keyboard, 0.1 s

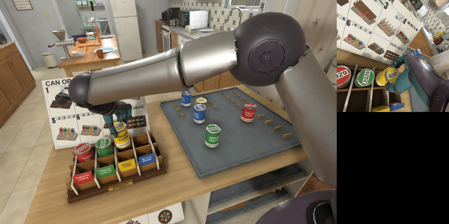R -195 372 455, 0 100 0, 11 0 99, 48, tips 15 15 124, 24 77 125, 6 77 125, -10 42 56, -22 42 51. Base. Camera 528, -3 57 82, 100 5 0

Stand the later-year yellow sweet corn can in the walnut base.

> f2 w1 x15
